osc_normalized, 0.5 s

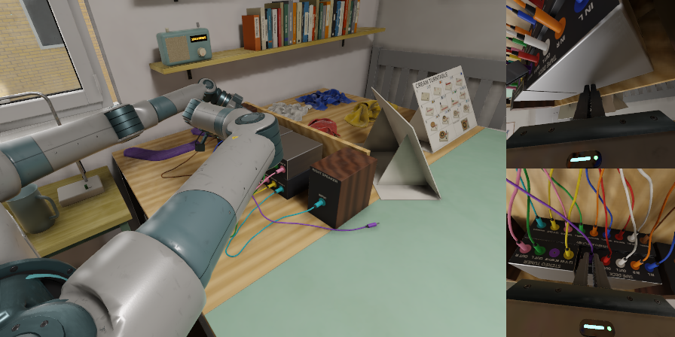R 799 104 129, 64 -22 -73, 33 94 0, 10. L 941 125 175, 44 -70 -56, 85 53 1, 3. Base. Camera 98 -420 595, 69 50 -53, 56 -83 -7

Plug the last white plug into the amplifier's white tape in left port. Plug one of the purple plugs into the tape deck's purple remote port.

[-0.035, 0.012, 0.015, -0.001, 0.010, 0.003, 0.67, -0.001, 0.001, 0.039, 0.000, 0.000, 0.000, 0.90, 0.000, 0.000, 0.000]
